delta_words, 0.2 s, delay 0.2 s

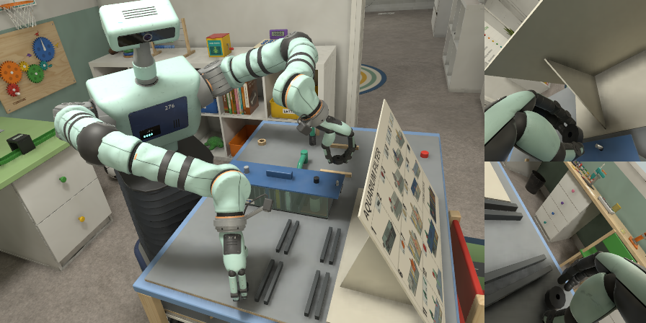R -68 576 463, 0 100 0, -6 0 -100, 37, tips 12 15 105, 20 64 105, 5 64 106. L 177 443 693, 0 100 0, -99 0 -11, 19, tips 13 -23 104, 20 -54 106, 5 -53 105. Base. Camera 1364, -6 52 85, 99 11 0

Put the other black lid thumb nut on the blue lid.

R down 5 tipaway 0 close 2t500503500i500498500m500497500 L right 0 close 15t501485496i499509498m500506498 B500500500
